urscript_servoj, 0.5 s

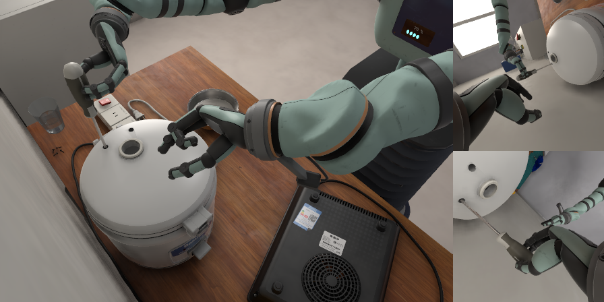R joints 67 47 -17 52 136 -64 -133, 741 -272 396, 96 25 -9, -25 97 -1, 23, tips 13 20 105, 20 56 106, 5 55 105. L joints 127 24 -136 47 35 37 19, 724 -46 427, 85 -25 -47, 28 96 0, 15, tips 13 -20 104, 13 -59 105, 5 -37 62. Torso joints 242. Camera 834 185 778, -39 -45 -80, -76 65 1
servoj([1.1645, 0.8183, -0.2954, 0.9139, 2.3701, -1.1100, -2.3158]) # right
rq_move(182) # right
set_thumb([0.013, 0.020, 0.105]) # right
set_index([0.020, 0.056, 0.106]) # right
set_middle([0.005, 0.055, 0.105]) # right
servoj([2.2108, 0.4183, -2.3783, 0.8237, 0.6164, 0.6411, 0.3292]) # left
rq_move(206) # left
set_thumb([0.013, -0.020, 0.104]) # left
set_index([0.013, -0.059, 0.105]) # left
set_middle([0.005, -0.037, 0.062]) # left
set_torso([0.242])

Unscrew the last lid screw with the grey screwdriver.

servoj([1.1274, 0.9260, -0.4711, 1.1923, 1.9876, -0.6732, -1.9980]) # right
rq_move(228) # right
set_thumb([0.016, 0.037, 0.100]) # right
set_index([0.019, 0.045, 0.103]) # right
set_middle([0.005, 0.049, 0.103]) # right
servoj([2.2141, 0.4226, -2.3759, 0.8322, 0.6180, 0.6373, 0.3264]) # left
rq_move(207) # left
set_index([0.012, -0.059, 0.105]) # left
set_middle([0.005, -0.037, 0.063]) # left
